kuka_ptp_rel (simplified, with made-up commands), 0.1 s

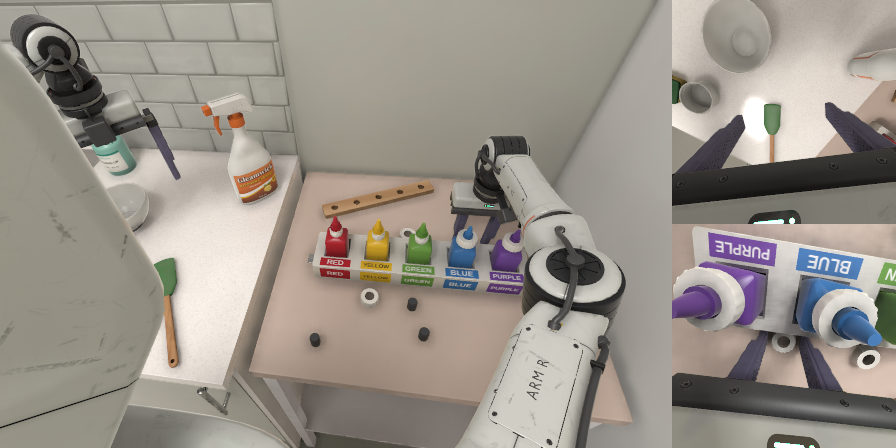R joints 89 34 -105 39 -78 77 5, 627 -398 880, 5 0 -100, 2 100 0, 51. L joints 110 38 -93 73 -78 104 -104, 537 261 1098, 0 0 -100, 64 -77 0, 128. Torso joints 370. Base. Camera 98 -192 1538, 64 12 -76, 12 -99 -6

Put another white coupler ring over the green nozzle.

R: PTP_REL {A1 -0.01, A2 -0.03, A3 0.00, A4 -0.06, A5 0.01, A6 0.01, A7 -0.03}
